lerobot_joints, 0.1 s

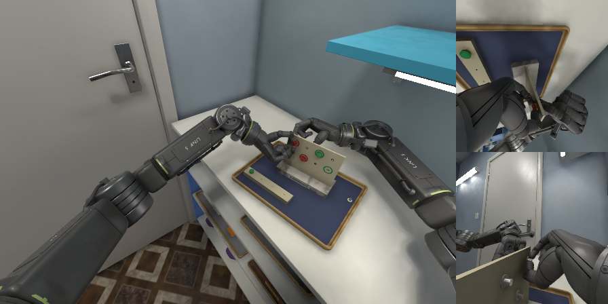R joints 60 36 -49 59 -35 73 135, 587 -134 107, -31 81 -49, 55 58 61, 0, tips 14 28 91, 16 46 92, 6 37 57, -8 34 51, -18 34 46. L joints 64 11 -55 70 -76 63 -43, 569 -136 110, 3 -98 19, 18 19 97, 4, tips 15 -26 90, 16 -48 92, 5 -37 57, -8 -34 51, -18 -34 46. Torso joints 551. Base. Camera 138 7 449, 75 7 -66, 10 -100 0
{"right_j1.pos": 60.3, "right_j2.pos": 36.2, "right_j3.pos": -49.2, "right_j4.pos": 59.3, "right_j5.pos": -34.9, "right_j6.pos": 72.7, "right_j7.pos": 134.6, "right_grip.pos": 1, "right_thumb_x.pos": 14.3, "right_thumb_y.pos": 28.4, "right_thumb_z.pos": 90.8, "right_index_x.pos": 15.5, "right_index_y.pos": 45.6, "right_index_z.pos": 92.2, "right_middle_x.pos": 5.7, "right_middle_y.pos": 37.2, "right_middle_z.pos": 56.7, "right_ring_x.pos": -7.9, "right_ring_y.pos": 34.4, "right_ring_z.pos": 50.8, "right_little_x.pos": -17.6, "right_little_y.pos": 33.9, "right_little_z.pos": 45.9, "left_j1.pos": 63.8, "left_j2.pos": 10.8, "left_j3.pos": -54.9, "left_j4.pos": 70.4, "left_j5.pos": -75.9, "left_j6.pos": 63.3, "left_j7.pos": -42.7, "left_grip.pos": 5, "left_thumb_x.pos": 14.7, "left_thumb_y.pos": -25.8, "left_thumb_z.pos": 90.2, "left_index_x.pos": 15.9, "left_index_y.pos": -48.4, "left_index_z.pos": 91.9, "left_middle_x.pos": 5.4, "left_middle_y.pos": -36.9, "left_middle_z.pos": 56.8, "left_ring_x.pos": -7.9, "left_ring_y.pos": -34.2, "left_ring_z.pos": 51.2, "left_little_x.pos": -17.9, "left_little_y.pos": -34.1, "left_little_z.pos": 46.3, "t1.pos": 551.0, "forward.pos": 0.0, "left.pos": 0.0, "turn_left.pos": 0.0}

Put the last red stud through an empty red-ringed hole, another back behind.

{"right_j1.pos": 60.3, "right_j2.pos": 36.2, "right_j3.pos": -49.2, "right_j4.pos": 59.2, "right_j5.pos": -34.9, "right_j6.pos": 72.7, "right_j7.pos": 134.6, "right_grip.pos": 1, "right_thumb_x.pos": 14.3, "right_thumb_y.pos": 30.4, "right_thumb_z.pos": 90.3, "right_index_x.pos": 16.0, "right_index_y.pos": 43.6, "right_index_z.pos": 91.7, "right_middle_x.pos": 5.6, "right_middle_y.pos": 37.3, "right_middle_z.pos": 56.8, "right_ring_x.pos": -8.0, "right_ring_y.pos": 34.6, "right_ring_z.pos": 50.8, "right_little_x.pos": -17.3, "right_little_y.pos": 33.4, "right_little_z.pos": 45.9, "left_j1.pos": 63.9, "left_j2.pos": 10.8, "left_j3.pos": -54.9, "left_j4.pos": 70.5, "left_j5.pos": -76.0, "left_j6.pos": 63.3, "left_j7.pos": -42.8, "left_grip.pos": 2, "left_thumb_x.pos": 14.7, "left_thumb_y.pos": -26.8, "left_thumb_z.pos": 90.2, "left_index_x.pos": 16.1, "left_index_y.pos": -46.4, "left_index_z.pos": 91.2, "left_middle_x.pos": 5.4, "left_middle_y.pos": -36.9, "left_middle_z.pos": 56.7, "left_ring_x.pos": -8.0, "left_ring_y.pos": -34.2, "left_ring_z.pos": 51.1, "left_little_x.pos": -17.8, "left_little_y.pos": -34.1, "left_little_z.pos": 46.3, "t1.pos": 551.0, "forward.pos": 0.0, "left.pos": 0.2, "turn_left.pos": 0.0}
